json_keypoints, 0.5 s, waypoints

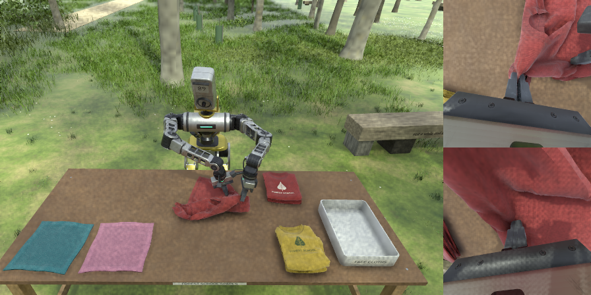R 470 119 756, 1 27 -96, 17 -95 -27, 0. L 628 189 867, 15 -20 -97, -99 -1 -15, 4. Base. Camera 1615 49 1803, -84 3 -54, 2 100 2
{"right": {"points": [469.3, 86.3, 871.7, 468.5, 128.6, 759.0, 472.0, 109.7, 753.6]}, "left": {"points": [609.6, 213.5, 983.2, 615.9, 189.3, 865.2, 639.5, 189.5, 868.9]}, "base": [0.0, 0.0, 0.000]}

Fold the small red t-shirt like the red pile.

{"right": {"points": [468.7, 86.9, 866.7, 467.5, 129.2, 753.9, 470.9, 110.2, 748.6]}, "left": {"points": [609.2, 216.9, 994.9, 616.1, 191.9, 877.0, 641.6, 192.5, 881.2]}, "base": [-0.1, 0.0, 0.000]}
